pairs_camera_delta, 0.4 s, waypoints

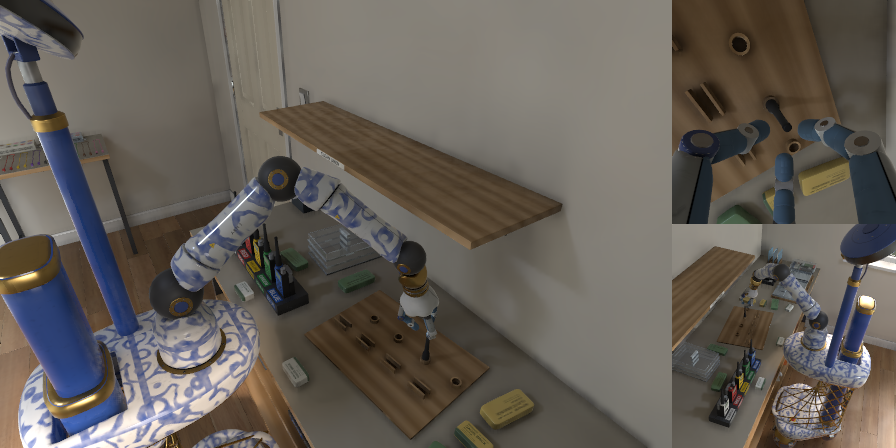R 227 261 1061, 27 74 61, 94 -5 -35, 30, tips 0 -23 146, 20 11 147, -20 12 147. Base. Camera 915, -2 -86 -51

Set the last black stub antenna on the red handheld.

position x=-28 y=+19 z=+22 rotation rx=-5.5 ry=-6.6 rz=+5.0 grip=-1 thumb thumb_x=+0 thumb_y=+1 thumb_z=+0 index index_x=+0 index_y=+0 index_z=+0 middle middle_x=+0 middle_y=+0 middle_z=+0 | base forward=+0 left=+0 turn_left=+0.0
